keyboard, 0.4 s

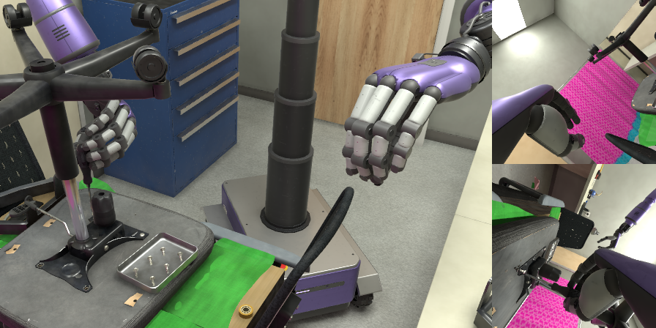R -378 692 1155, -31 22 -93, 94 -8 -34, 26, tips 26 55 217, 37 106 219, 7 109 219, -22 104 212, -48 107 191. L 226 483 796, -34 83 -43, 74 53 43, 30, tips 26 -54 218, 37 -110 219, 7 -110 219, -22 -111 213, -48 -115 191. Camera 1605, 1 52 86, 100 -2 0

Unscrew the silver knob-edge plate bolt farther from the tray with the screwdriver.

R> d3 s2 e16 x15
